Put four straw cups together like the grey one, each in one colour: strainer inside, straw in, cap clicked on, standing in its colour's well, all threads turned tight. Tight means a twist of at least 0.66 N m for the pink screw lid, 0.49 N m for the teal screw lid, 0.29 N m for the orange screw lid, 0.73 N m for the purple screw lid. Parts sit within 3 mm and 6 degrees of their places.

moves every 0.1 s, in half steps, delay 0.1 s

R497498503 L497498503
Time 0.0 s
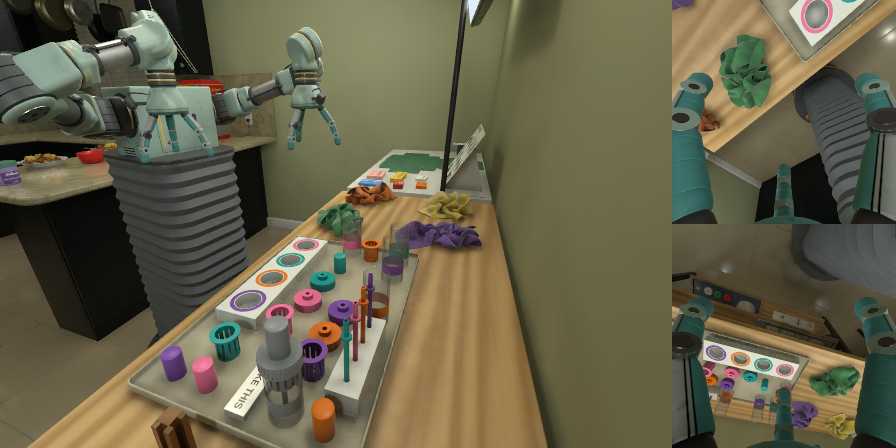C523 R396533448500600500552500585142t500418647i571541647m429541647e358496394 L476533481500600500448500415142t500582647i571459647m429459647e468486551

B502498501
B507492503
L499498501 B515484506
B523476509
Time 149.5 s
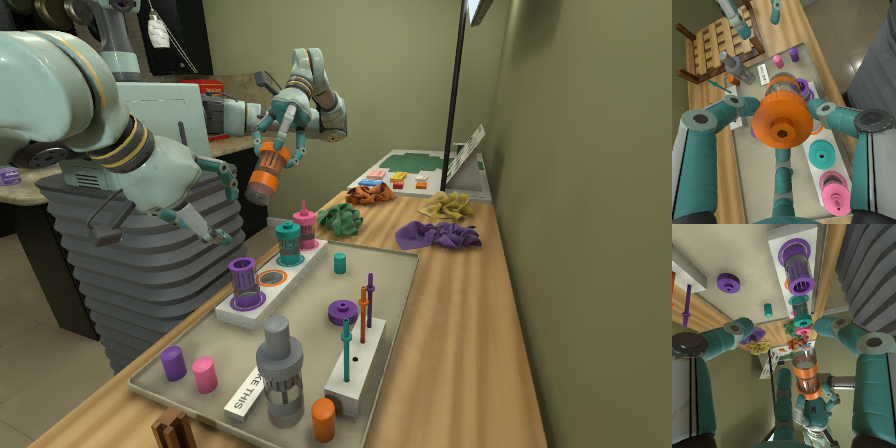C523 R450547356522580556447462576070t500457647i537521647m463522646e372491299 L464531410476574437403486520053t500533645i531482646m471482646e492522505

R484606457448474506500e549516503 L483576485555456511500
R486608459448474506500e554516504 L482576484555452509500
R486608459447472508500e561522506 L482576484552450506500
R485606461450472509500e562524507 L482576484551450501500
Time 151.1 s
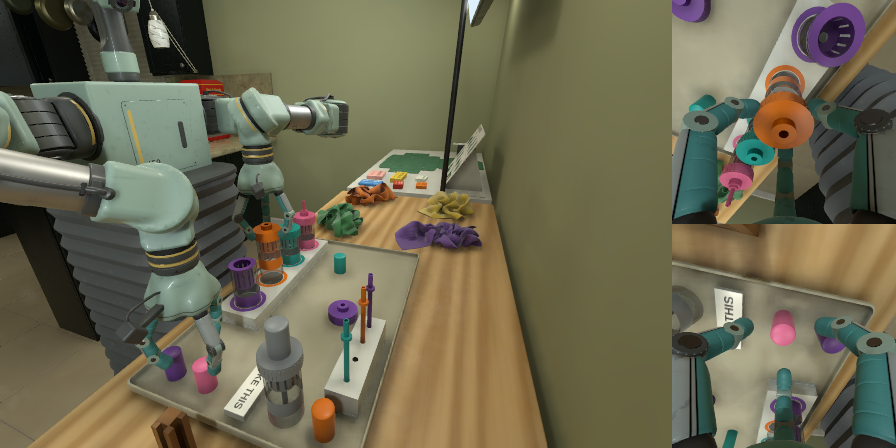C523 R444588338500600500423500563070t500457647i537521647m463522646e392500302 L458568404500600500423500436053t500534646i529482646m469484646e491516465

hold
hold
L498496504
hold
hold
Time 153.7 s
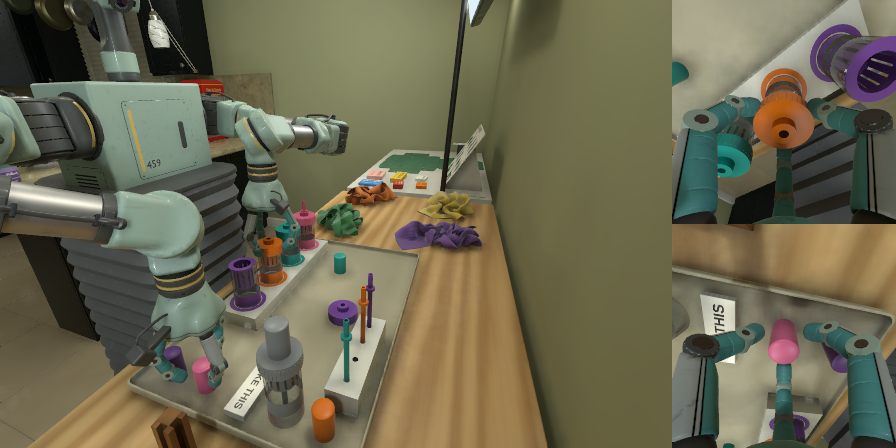C523 R445597338500600500423500563046t500469647i527515647m473515647e393506301 L458577404497600500455498411053t500534646i530483646m470483646e491527467

hold
R499498501t500504500i496498500m504498500 L498498504t500483495i478512491m522513491
R499500501t500505500m505497500 Lt500494499i492504498m508504498
Rt500505500i496498500 L498496504t500501500i501500500m499500500
Rt500505500i496498500m505497500 L500494503t500502500i502499500m498499500
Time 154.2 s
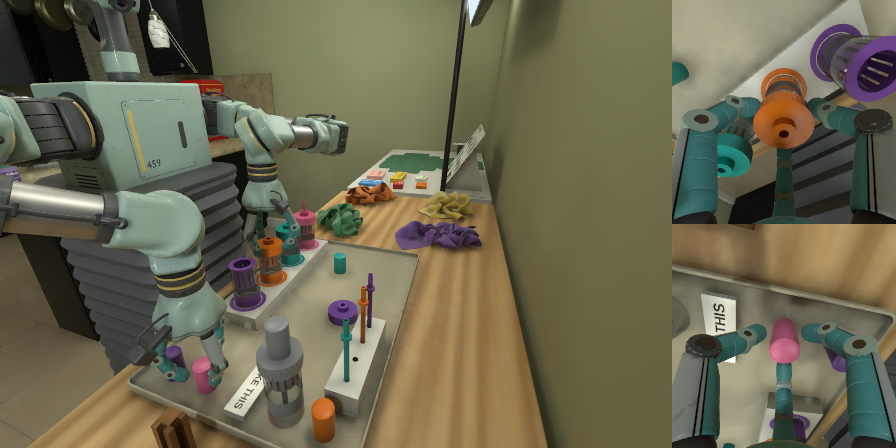C523 R445597338500600500423500563040t500472647i524514647m476514647e394506301 L458577404497600500455498411054t500535646i530483646m470483646e491527467

Rt500505500i496498500m505497500 L500476503t500503500i502499500m498498500
Rt500505500i496497500m505497500 L506454506t500503500i503498500m497498500
Rt500505500i496497500m505497500 L519430517t500507500i506496500m494496500
Rt500501500i498499500m501499500 L540420531499500499500
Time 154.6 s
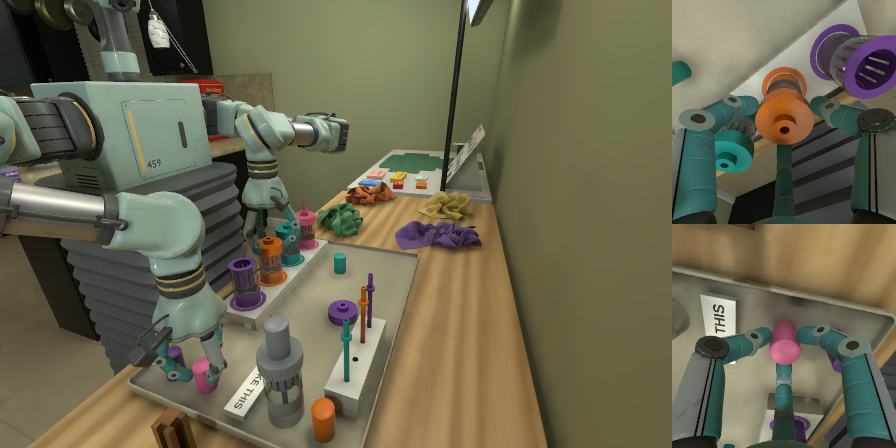C523 R445597338500600500423500563029t500478647i520512647m481511647e394507301 L458575405497600500455499411060t500538646i533481646m467481647e491525467

Rt500508496i489494495m511493494 L568424551
R498494504t500517491i478488487m522487486 L589434567
R498474504t500523487i471484480m529483479 L605448579e513458604
R500448506m528484481 L611460582501500499500
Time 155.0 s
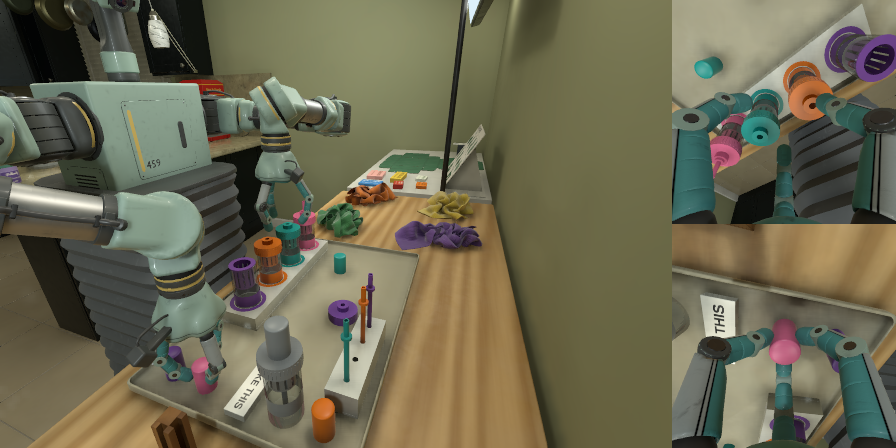C523 R445597338500600500423500563024t500480646i519511646m483510646e394507301 L467563411498600499455498411072t500544646i538478646m462478647e493515476

R501414510500498500500i473484482 L614468585
R504394521500494500500 L614474585
R509386547500492500500t500521489 L614476585500500497500
R516390573499490501500 L614476585
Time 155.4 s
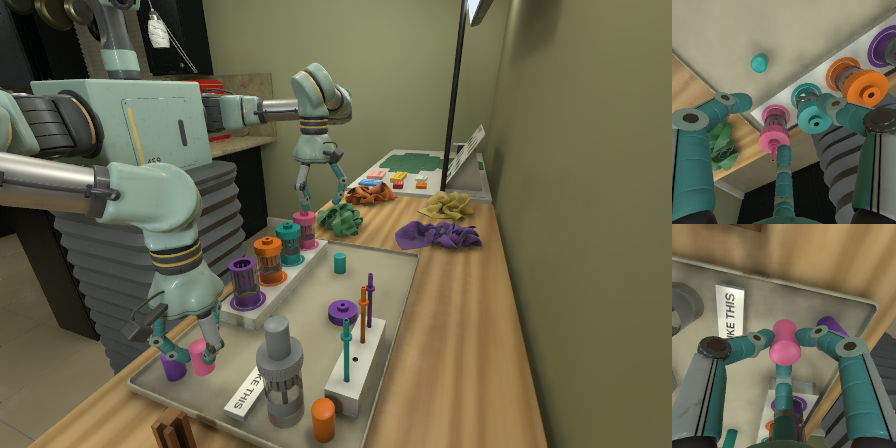C523 R445584340500600500422500562023t500481646i518511646m483510646e392498302 L489557426498600500455499411072t500544646i538478646m462478647e494508497

R524404598499488501500 L615478587
R528420614499488501500 L614476585
R531436625500488500500 L608478582e489482544
R530446631500488500500e601460572 L598478575500500497500
